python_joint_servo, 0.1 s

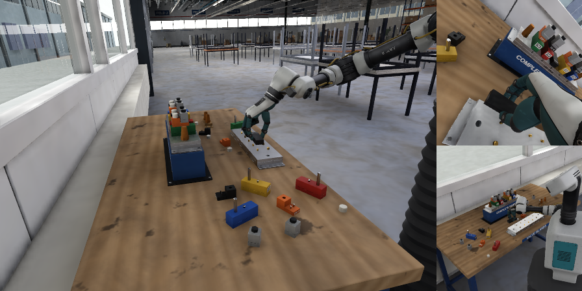R joints -4 62 93 37 -59 44, 431 -593 986, 0 0 -100, 83 -56 0, 24, tips 15 28 124, 23 67 125, 7 67 125, -10 43 56, -22 42 51. Torso joints 448. Base. Camera 1155 8 1327, -62 -69 -37, -74 67 -4
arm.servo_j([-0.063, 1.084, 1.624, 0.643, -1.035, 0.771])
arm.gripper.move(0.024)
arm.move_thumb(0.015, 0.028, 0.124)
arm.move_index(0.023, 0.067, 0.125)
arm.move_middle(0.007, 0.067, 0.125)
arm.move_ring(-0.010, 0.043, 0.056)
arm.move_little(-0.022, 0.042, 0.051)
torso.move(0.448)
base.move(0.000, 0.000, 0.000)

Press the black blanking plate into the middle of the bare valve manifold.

arm.servo_j([-0.076, 1.071, 1.624, 0.514, -1.157, 1.054])
arm.gripper.move(0.009)
arm.move_thumb(0.019, 0.061, 0.110)
arm.move_index(0.021, 0.050, 0.119)
arm.move_middle(0.006, 0.051, 0.118)
arm.move_little(-0.021, 0.041, 0.052)
